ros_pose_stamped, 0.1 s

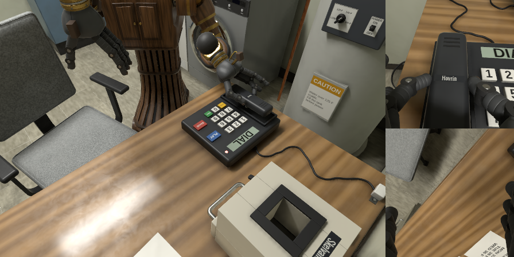R 664 33 289, 0 0 -100, 0 100 0, 126, tips 0 -75 145, 23 74 147, 0 74 147, -23 74 147. L 538 457 85, 58 63 -52, 71 -70 -5, 41, tips 0 30 144, 23 -79 145, 0 -29 146, -23 -79 145. Camera 1198 330 640, -67 -7 -74, -7 100 -3
right_pose: {position: {x: 0.6642, y: 0.0327, z: 0.2892}, orientation: {x: 0.000, y: -1.000, z: 0.000, w: 0.000}}
right_gripper: {position: 0.1261}
right_thumb: {thumb_x: 0.0000, thumb_y: -0.0753, thumb_z: 0.1451}
right_index: {index_x: 0.0230, index_y: 0.0736, index_z: 0.1467}
right_middle: {middle_x: 0.0000, middle_y: 0.0736, middle_z: 0.1467}
right_ring: {ring_x: -0.0230, ring_y: 0.0736, ring_z: 0.1467}
left_pose: {position: {x: 0.5381, y: 0.4568, z: 0.0854}, orientation: {x: -0.808, y: -0.327, z: -0.443, w: 0.208}}
left_gripper: {position: 0.0408}
left_thumb: {thumb_x: 0.0000, thumb_y: 0.0297, thumb_z: 0.1443}
left_index: {index_x: 0.0230, index_y: -0.0788, index_z: 0.1450}
left_middle: {middle_x: 0.0000, middle_y: -0.0288, middle_z: 0.1460}
left_ring: {ring_x: -0.0230, ring_y: -0.0788, ring_z: 0.1450}

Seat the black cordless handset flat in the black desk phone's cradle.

right_pose: {position: {x: 0.6641, y: 0.0325, z: 0.2893}, orientation: {x: 0.000, y: -1.000, z: 0.000, w: 0.000}}
left_pose: {position: {x: 0.5379, y: 0.4560, z: 0.0830}, orientation: {x: -0.808, y: -0.327, z: -0.443, w: 0.209}}
left_gripper: {position: 0.0262}
left_thumb: {thumb_x: 0.0000, thumb_y: -0.0026, thumb_z: 0.1308}
left_index: {index_x: 0.0230, index_y: -0.0785, index_z: 0.1452}
left_middle: {middle_x: 0.0000, middle_y: 0.0185, middle_z: 0.1212}
left_ring: {ring_x: -0.0230, ring_y: -0.0785, ring_z: 0.1452}
